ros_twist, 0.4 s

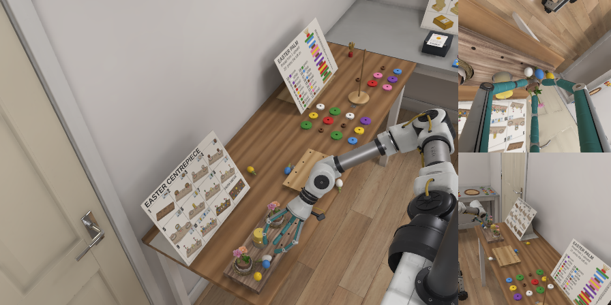R 461 -188 111, 31 58 -76, -11 81 57, 38, tips 0 -25 200, 22 13 200, -22 13 200. Base. Camera 21 509 1388, 45 -55 -70, -83 -55 -10

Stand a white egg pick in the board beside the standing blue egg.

twist: {linear: {x: 0.012, y: 0.013, z: -0.026}, angular: {x: -0.54, y: -0.35, z: 0.66}}
gripper: {position: 0.038}
thumb: {thumb_x: 0.000, thumb_y: 0.000, thumb_z: 0.000}
index: {index_x: 0.000, index_y: 0.000, index_z: 0.000}
middle: {middle_x: 0.000, middle_y: 0.000, middle_z: 0.000}
cmd_vel: {linear: {x: 0.000, y: 0.000}, angular: {z: 0.000}}
